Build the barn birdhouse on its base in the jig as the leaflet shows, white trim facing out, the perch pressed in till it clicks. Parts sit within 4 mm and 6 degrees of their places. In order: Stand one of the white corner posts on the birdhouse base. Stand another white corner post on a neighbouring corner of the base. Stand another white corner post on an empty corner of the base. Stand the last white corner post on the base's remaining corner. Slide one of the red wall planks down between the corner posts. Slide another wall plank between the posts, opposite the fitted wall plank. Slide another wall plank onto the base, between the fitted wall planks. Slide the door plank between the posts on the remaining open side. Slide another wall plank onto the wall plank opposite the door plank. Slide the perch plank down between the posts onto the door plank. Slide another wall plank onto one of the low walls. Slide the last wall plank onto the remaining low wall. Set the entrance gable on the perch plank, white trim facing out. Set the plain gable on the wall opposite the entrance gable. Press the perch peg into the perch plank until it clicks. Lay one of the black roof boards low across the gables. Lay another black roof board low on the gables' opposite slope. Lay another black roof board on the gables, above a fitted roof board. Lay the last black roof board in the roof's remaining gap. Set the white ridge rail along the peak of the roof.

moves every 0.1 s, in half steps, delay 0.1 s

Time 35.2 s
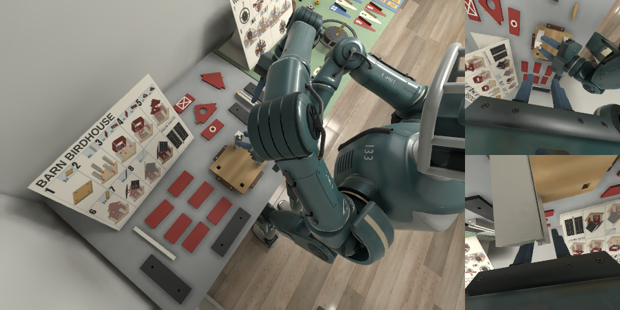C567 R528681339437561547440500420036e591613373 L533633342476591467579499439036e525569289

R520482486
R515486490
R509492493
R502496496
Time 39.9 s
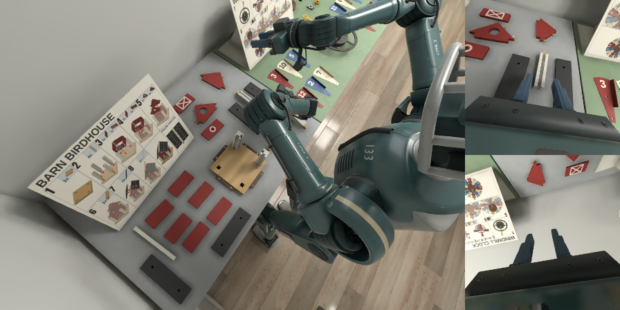C567 R534632402436561547440500420036e639592402 L548691388440562551565501576039e532614325

hold
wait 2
L495512505
L489526509
L487538510
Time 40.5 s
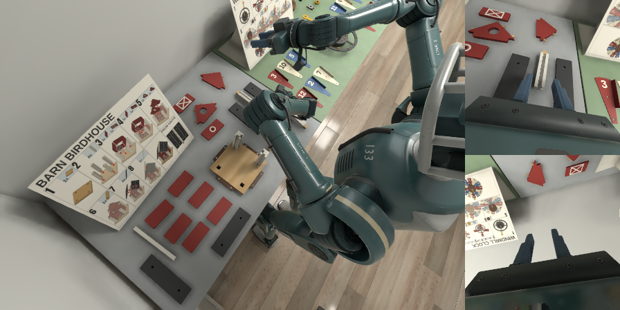C567 R534632402436561547440500420036e639592402 L547693389440562551565501576039e532614325

L484540512e503524504
L489534509e505520505
L493524507e504512502
L493518505
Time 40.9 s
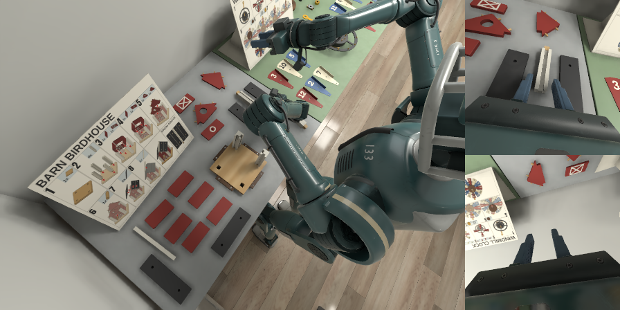C567 R534632402436561547440500420036e639592402 L544701391440562551565501576039e532619326

L493514505
hold
L500504500
L500502500500500500461
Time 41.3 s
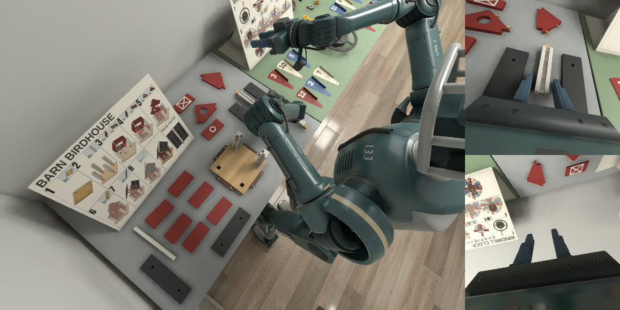C567 R534632402436561547440500420036e639592402 L543704392440562551565501576039e533621326

hold
hold
hold
hold
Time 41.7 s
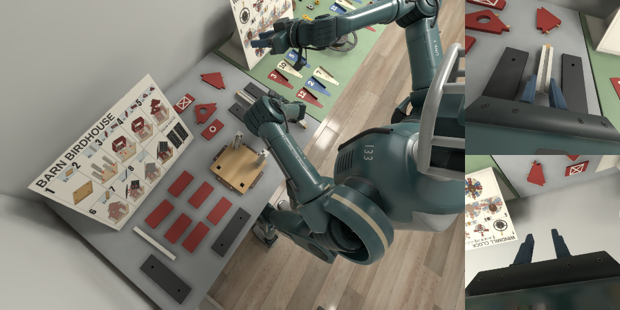C567 R534632402436561547440500420036e639592402 L543704392440562551565501576024e533622326

hold
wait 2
R515500506493502493503 L500488500
R533502512486502486500 L500470500
R546506516480502481500 L497450496496502500500
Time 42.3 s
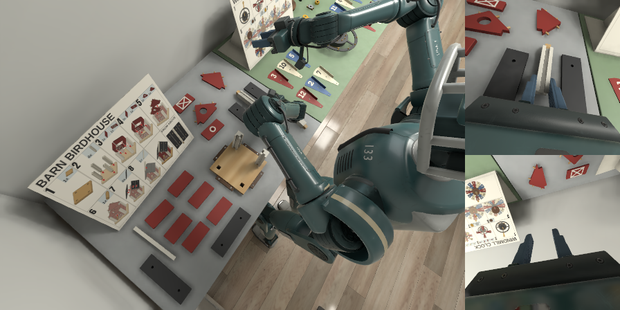C567 R536632403439565546439499421039e639592402 L543702392440562551565501576023e533621326

R552512517477504477500 L491438491492504503500
R551518512475504477500 L482434480481508504500
R547524508473504476500 L474438468471512506500e476430469
R546530504473504476500 L470446464467516506500e478434467
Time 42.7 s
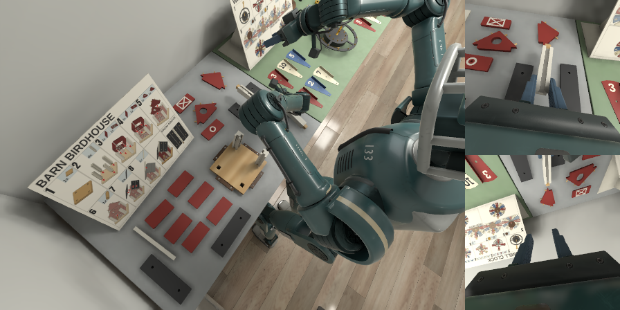C567 R547635406452581534437495423039e646593404 L540688388441566547569510572023e528611322

R542534499475504477500 L470454464467516506500
R539534497475504475500 L472464464467514506500
R537534493473504474500 L474470463467514504500
R535536490473504474500 L474476463467514504500
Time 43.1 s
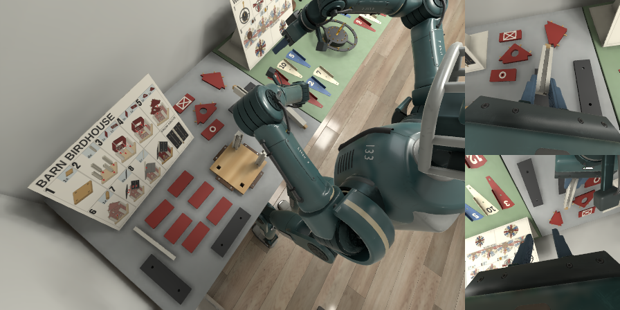C567 R556642406469594518433492426039e647595405 L535679380444574536576529558023e524598315

R536534488475502475500e494508501 L472480462467514504500
R534534486475502475500 L472484462467514504500
R534534486475502475500 L474486463468516502500
R532538484475502475500 L474488463468516502500
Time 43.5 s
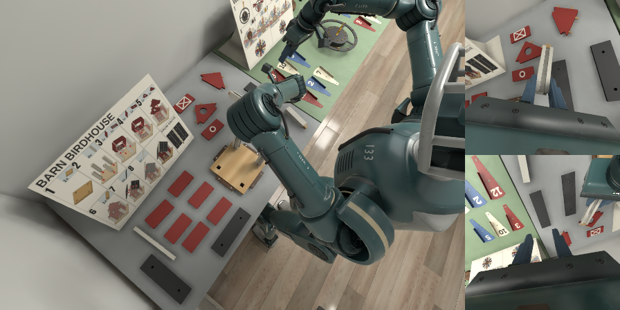C567 R564650403488599499430491429039e646598406 L529675372445581523581543540023e520593309

R531540482477502473500 L472488462468516502500
R531542480477502473500 L472486462466516500500
R531544478475502475500 L472486462466514500500
R529550477475502475500 L472486462468516498500
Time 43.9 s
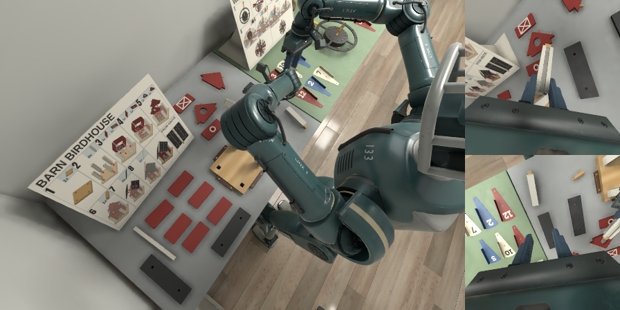C567 R571659399508598481427492432039e642603407 L523672363448585509585550517023e517590303

R529554475475502475500 L471486460468516496500e491486477
R528556473475502475500 L469486458468516496500
R525558475475502475500 L471484458468516496500
R521562476477502473500e468540496 L471486456468516494500
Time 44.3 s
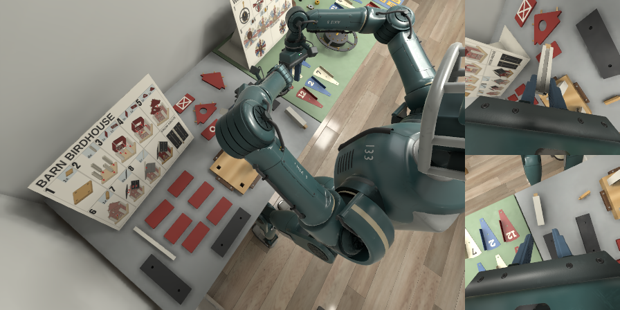C567 R578671393526589462425494435039e638611408 L517669354450587495587549494023e515587298

R519562478477500473500 L473488454469516492500
R516560482477500473500 L474492450469516492500
R512560487477500475500 L476494449469516490500
R507550493481500477500 L478498447469518488500
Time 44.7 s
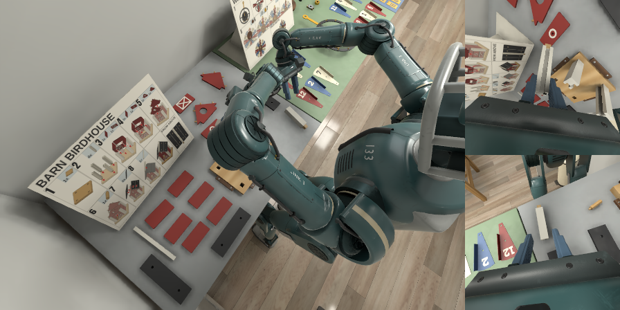C567 R582684389543573447424498436039e631622406 L511666344454587480587540472023e511587292

R503538494486500482500 L481504445469516488500
R500524496491500489500 L485512444469516488500
R502514498495500493500 L491520442469516488500
L497528445469516486500
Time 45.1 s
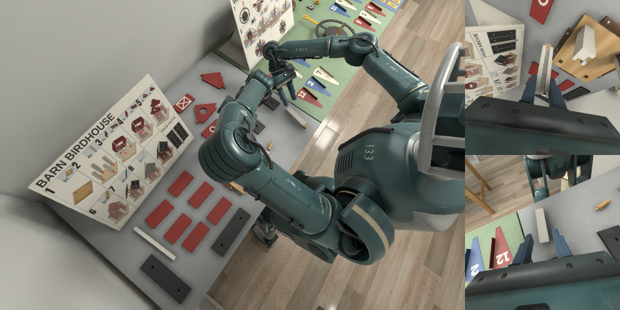C567 R582691388551562440423501436039e623631403 L507668331459585466586522454023e508588287

L499532447471516486500
L500530454475512489500
L502526466481510490500
L503520478489506493500
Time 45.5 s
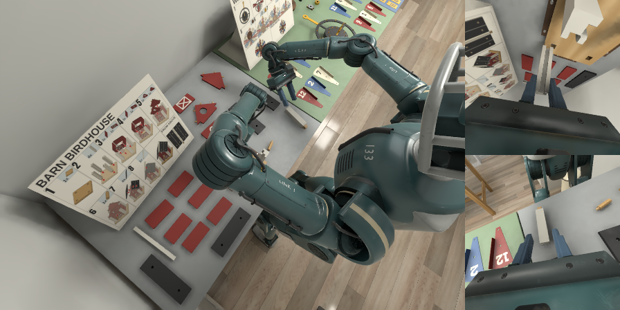C567 R583692387551562440423501436039e622632402 L507675320463580453581504442023e505592286

L501512488494502497500
L501504494
L500500498498500500500
hold
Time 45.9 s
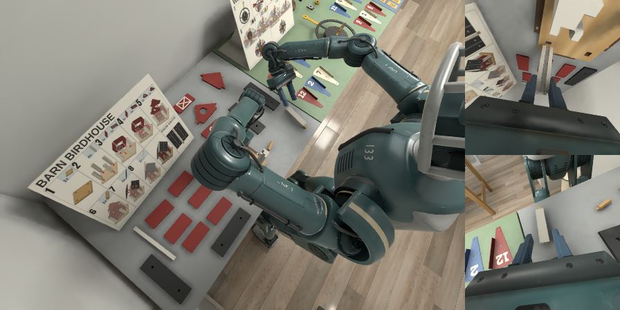C567 R583692388551562440423501436039e622632402 L507677318464579450580499440023e504594286

hold
hold
L500504502
L500508502500502500500
L498510500
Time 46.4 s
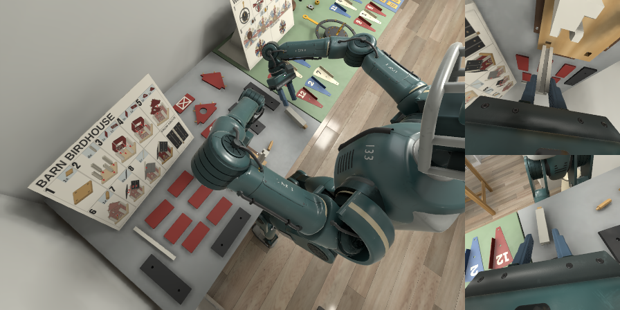C567 R583692388551562440423501436039e623632402 L507677318464579450580499440023e504595286

L500510500
L500510500
L500510500
L500512500
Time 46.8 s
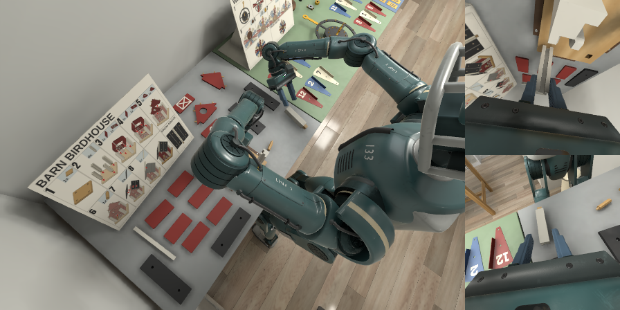C567 R583692388551562440423501436039e623632402 L507679318464579450580499440023e504596287

L500514500e503502506
L500510502
L500506502
L500506500
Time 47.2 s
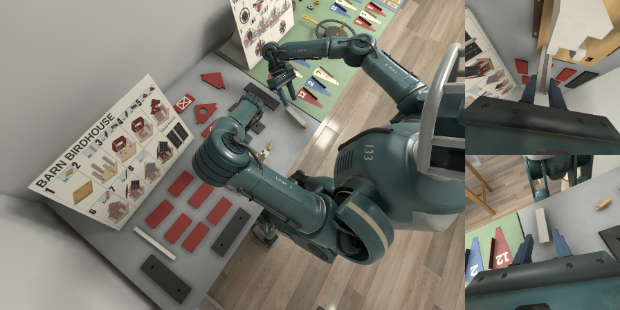C567 R583692388551562440423501436039e623632402 L507682318463579450580499440023e504596288

hold
hold
L500502500500500498513
hold
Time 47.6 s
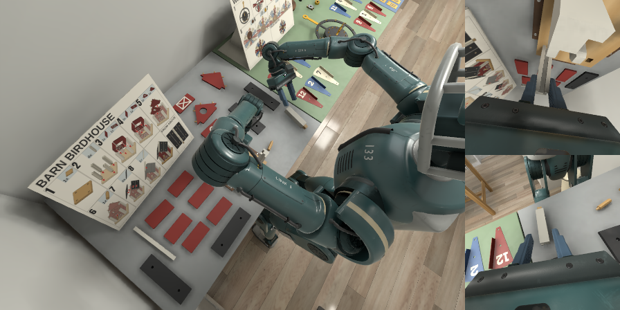C567 R583692388551562440423501436039e623632402 L507682318463579450580499439025e504597288

hold
hold
L502494502
L505486509
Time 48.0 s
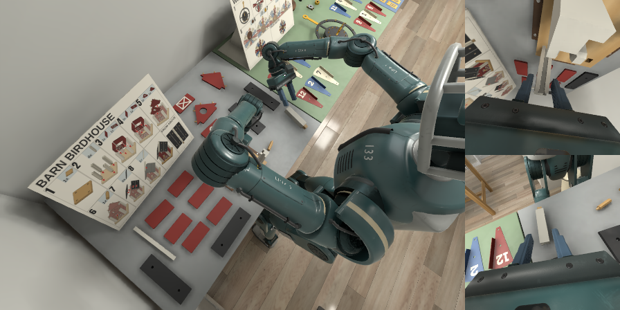C567 R583692388551562440423501436039e623632402 L507683318464579450580498440036e504597288

L510478515
L514470518
L514470518
L512476516
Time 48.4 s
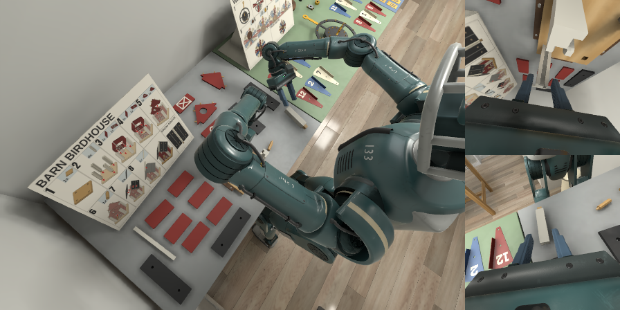C567 R583692388551562440423501436039e623632402 L510677321464579450580498440036e506595289

L509482511
L505488507
hold
hold
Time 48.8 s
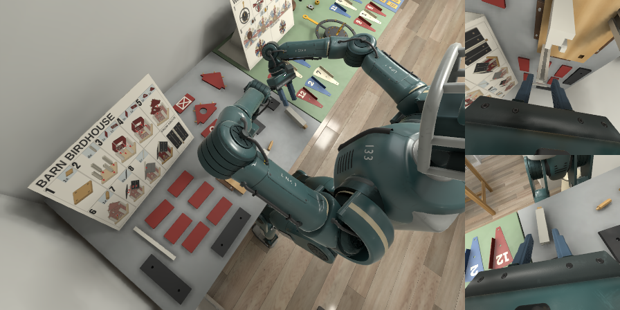C567 R583692388551562440423501436039e623632402 L511674324464579450580498440036e507593290

L500500500
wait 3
R504514497
R509526491
R514538486
R516544484502500500500
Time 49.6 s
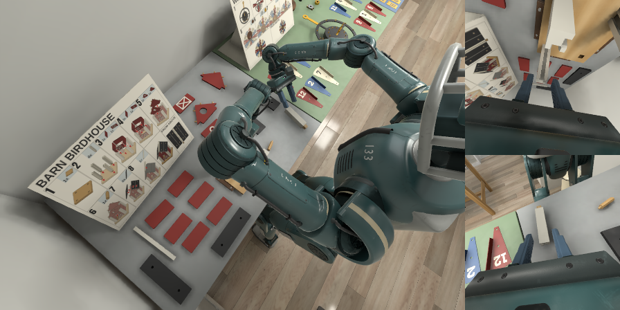C567 R584695387551562440423501436039e623633403 L511674324464579450580498440036e507593290

R514538486e508508501
R509526491
R505518495
R505514495
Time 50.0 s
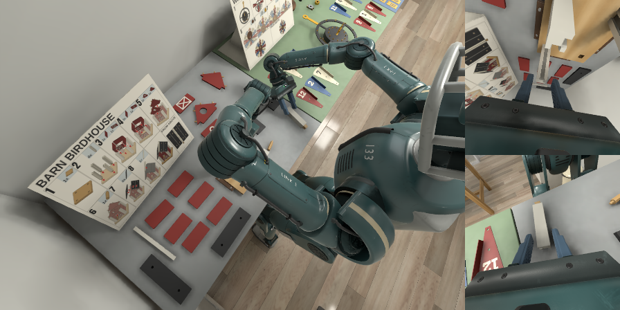C567 R586702384551562441423502436039e625636403 L511674324464579450580498439036e507593291

R502510496
hold
R500502500
R500500500500500500461
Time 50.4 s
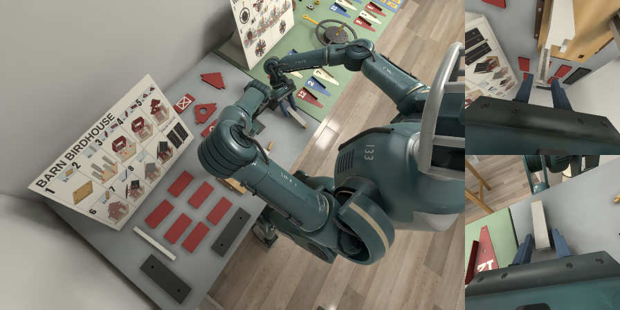C567 R587705383551562441423501436039e625637403 L511674324464579450580498440036e507593291

hold
hold
hold
hold
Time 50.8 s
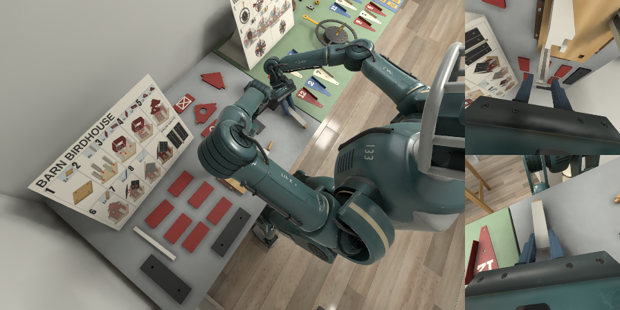C567 R587705383551562441423501436023e625637403 L511674324464579450580498439036e507593291

hold
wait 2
R500486500 L500474500
R500470500 L500450500
R498454498506502503500 L502440500
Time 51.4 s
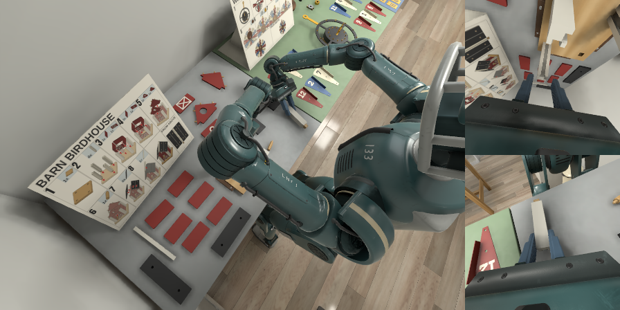C567 R587703383551562441423501436023e625637403 L511670324464579450580498439036e507592290

R495446495515502506500 L500444500
R491454493525502509500 L500458500
R489466491529504512500 L500476500
R487472492533504512500 L500490500
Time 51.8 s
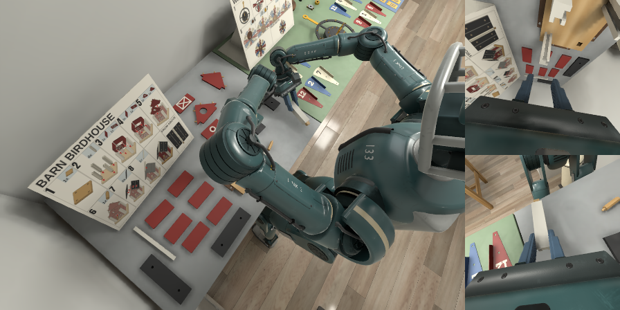C567 R586693382546573450422506437023e630628406 L511659324464579451580498439036e508587286

R485474492534504514500
R485474490532506516500e514448502
R487472492532506516500 Le504496502
R487472492532506514500
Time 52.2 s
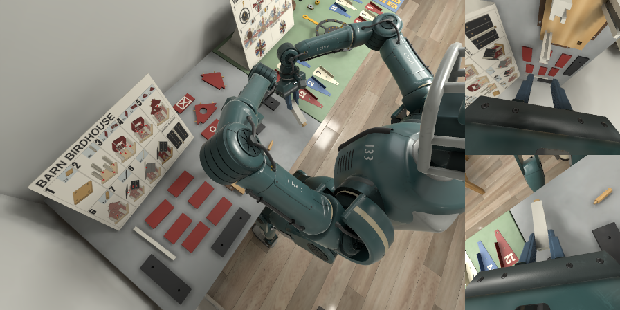C567 R582687380535588468419512443023e633617407 L511659324464579450580498440036e509586286

R487470492532506514500
R487468492532506516500
R485466492532506518500
R485466492530506518500
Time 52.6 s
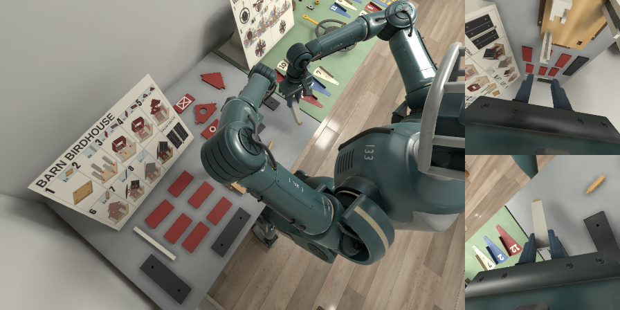C567 R579680378523597491415516450023e635607406 L511659324464579450580498440036e509586286

R487464492530506518500
R487462492532506518500
R485460492532506518500
R485460492530506518500
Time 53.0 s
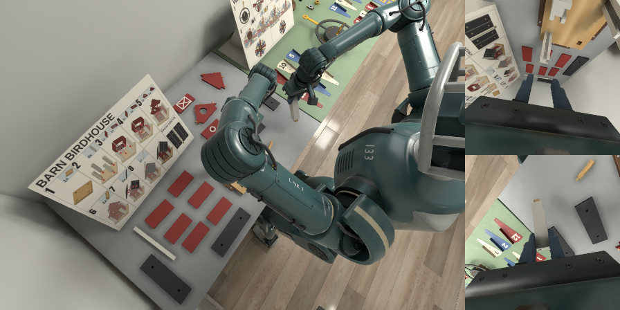C567 R576672376509599514410514458023e635597403 L511659324464579450580498439036e509586286

R485458492530506520500
R487456492530506520500
R487454492530506520500
R487452492530506520500
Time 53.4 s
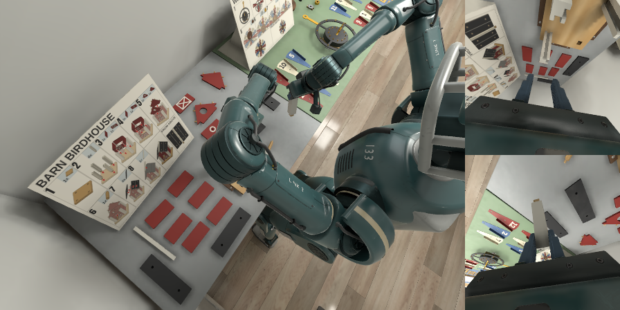C567 R573662375496593536407509465023e633588398 L511659324464579450580498439036e509586286

R485454492530504520500e487454462
R487460494526504517500
R491468495518504514500
R494478497511502509500
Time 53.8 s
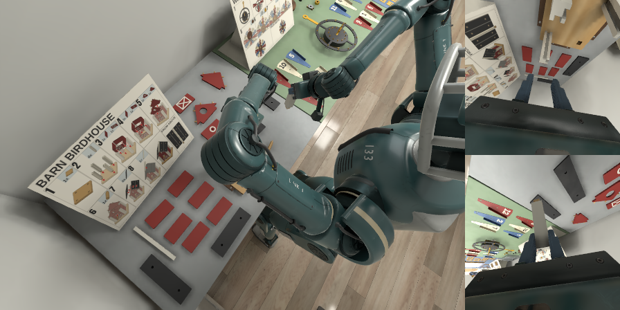C567 R570653373485583554405502470023e630579390 L511659324464579450580498439036e509586286

R498488498507500505500
R498494498504500502500
R500498500
hold
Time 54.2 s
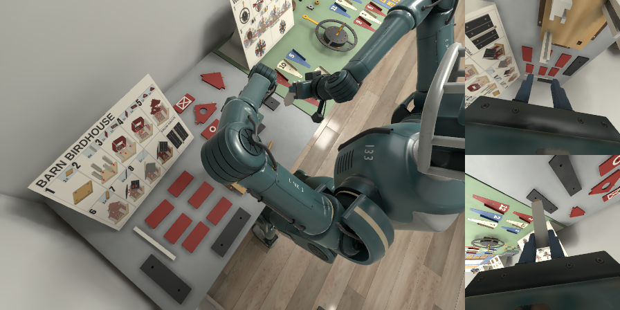C567 R569650373482579558405500470023e629576388 L511659324464579450580498439036e509586286

hold
B499500501
B500500507
B500500518
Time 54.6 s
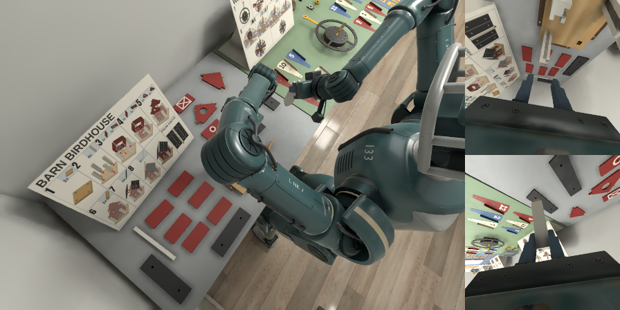C567 R569650373482579558405500470023e629576388 L511659323464579450580498440036e509586286

B500500532
B500500544
B501500554
B501500562
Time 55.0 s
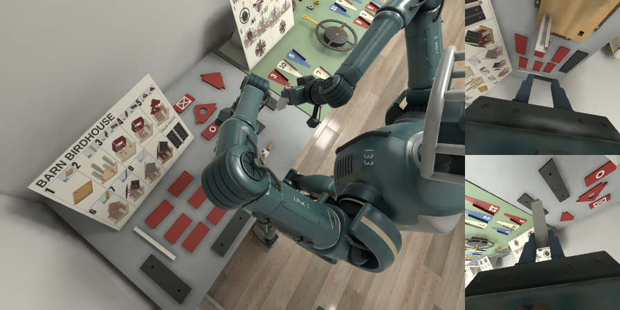C567 R560650366476579556408500460023e620576388 L508659311470579447586498449036e510586275

B500500569
B500501573
B501501574
B501500573
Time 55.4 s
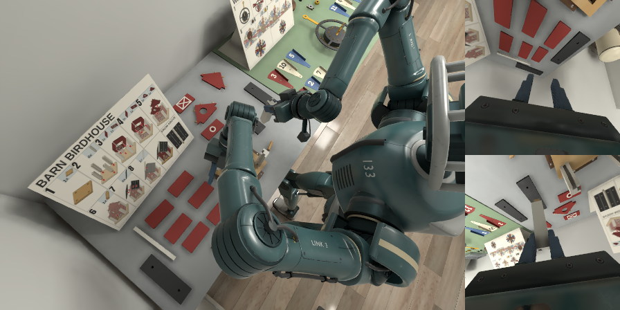C567 R544650351465579549419500441023e599576386 L505659286482579442595498468036e514586252

B500500569
B500500564
B500500556
B501500546
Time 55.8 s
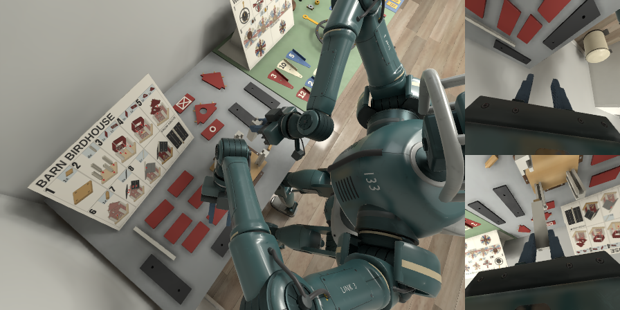C567 R533650334455579541433500426023e578576378 L508659262494579439599498489036e524586230

B501500535
B500500523
R500500500 L500500500 B500500510
hold
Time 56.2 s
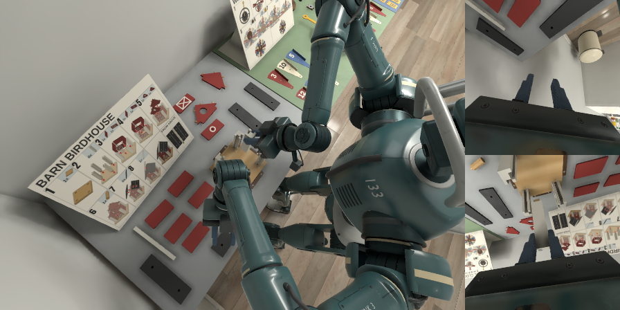C567 R528650325451579536440500420023e568576373 L510659251500579439600498498036e530586219

hold
hold
hold
R502518484
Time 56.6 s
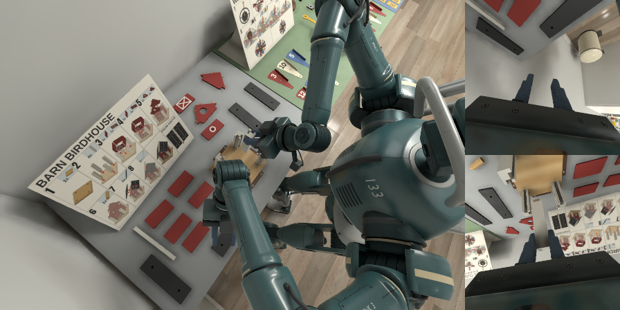C567 R528650325451579536440500420023e568576373 L510659251500579439600498498036e530586219

R502540468
R502558454
R503568444
R505572442
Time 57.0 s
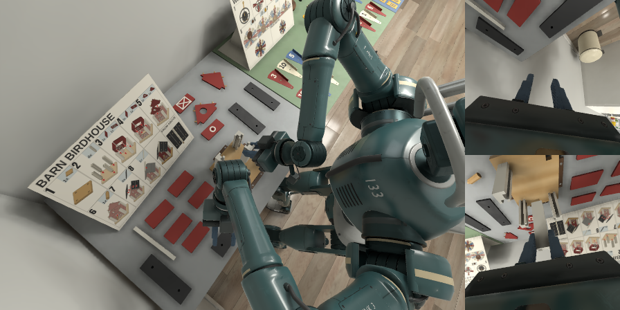C567 R529660317452579537440501420023e562579365 L510659251500579439600498498036e531586219

R505570442
R504560450
R503546462
R503530476
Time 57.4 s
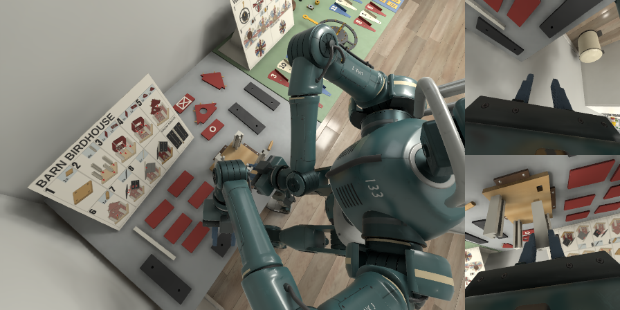C567 R530674306452579537440501420023e554588350 L510659251500579439600498498036e531586219

R502518486
hold
hold
hold
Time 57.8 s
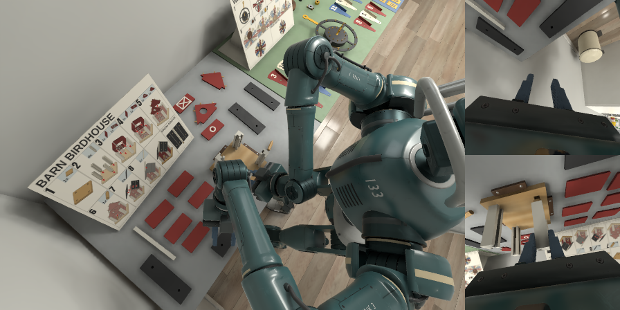C567 R530678303452580536440500420023e552592345 L510659251500579439600498498036e531586219

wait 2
R498504500
R498508500
R498512500
R498512500
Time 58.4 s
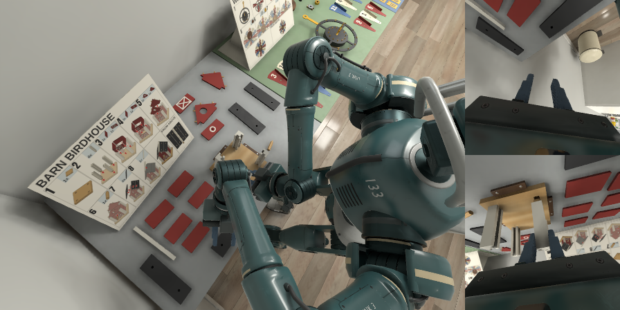C567 R530678303452580536440500420023e552592345 L510659251500579439600498498036e531586219

R500512500
R500510500
R500510500
R500512500
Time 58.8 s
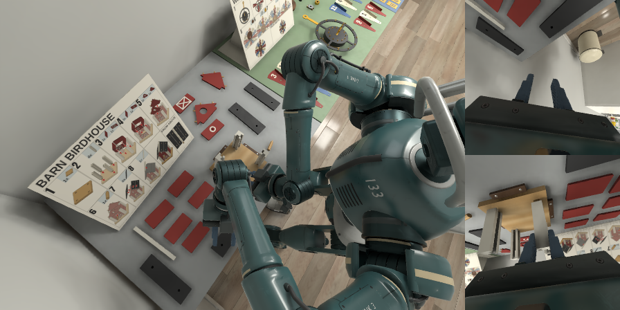C567 R530681303452580536440500420023e551594344 L510659251500579439600498498036e531586219

R500512500
R500510500
hold
R500502500
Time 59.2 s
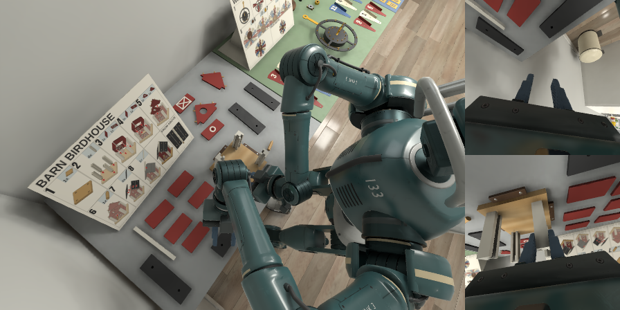C567 R530683303452580536440500420023e550595344 L510659251500579439600498498036e531586219

hold
hold
R500502500500502500513
hold
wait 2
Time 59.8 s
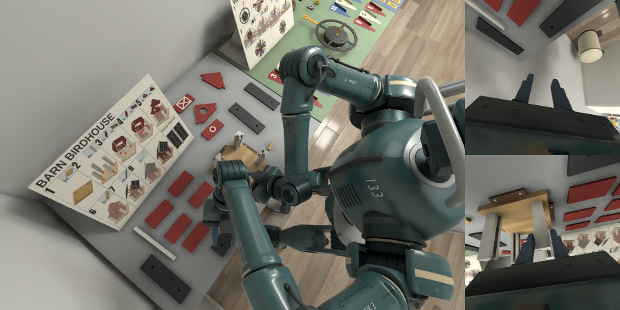C567 R530684303452580537440500420035e550596343 L510659251500579439600498498036e531586219

R502494498
R509486495
R513478490
R518472486
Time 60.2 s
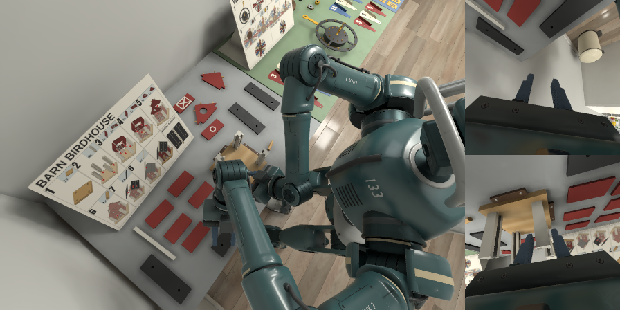C567 R530682303452580537440500420036e551595343 L510659251500579439600498498036e531586219

R518470486
R516474488
R511482491
R507490495
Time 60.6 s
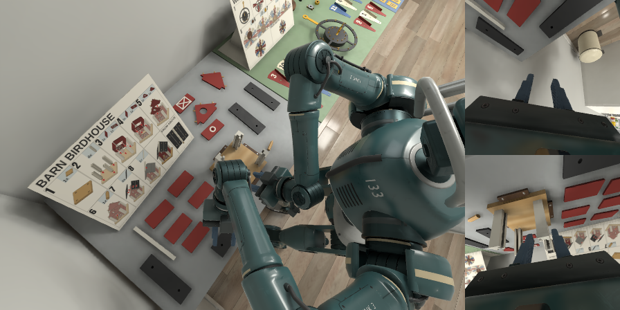C567 R534676300452579537440500420036e552592342 L510659251500579439600498498036e531586219

hold
R500498498
R500500500
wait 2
R500500500
hold
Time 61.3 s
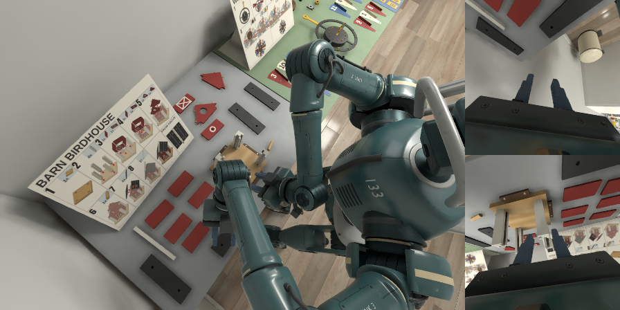C567 R535675299452579537440500420036e552591341 L510659251500579439600498498036e531586219

hold
L499512508505494505540
L498524516511488509540
L499532522517482512540
L499536526520478515540
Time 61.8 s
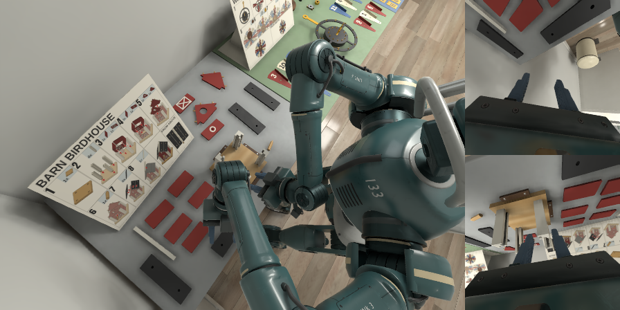C567 R535675299452579537440500420036e552591341 L510662254500582443600503504056e530587219

L499538528520476515540
L498536530521474513539
L498534530521474511500
L498534530523474511500
